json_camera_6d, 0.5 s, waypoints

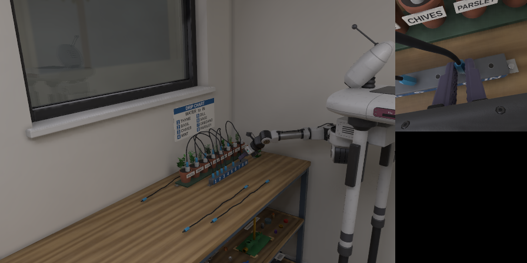R 271 159 2028, -54 57 63, 62 -24 75, 13. Base. Camera 1660, -3 -96 -28
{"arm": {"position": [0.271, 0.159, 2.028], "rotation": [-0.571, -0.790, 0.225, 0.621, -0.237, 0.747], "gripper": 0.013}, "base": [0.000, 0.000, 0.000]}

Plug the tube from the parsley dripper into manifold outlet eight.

{"arm": {"position": [0.271, 0.181, 2.034], "rotation": [-0.571, -0.790, 0.225, 0.621, -0.237, 0.747], "gripper": 0.000}, "base": [0.000, 0.000, 0.000]}
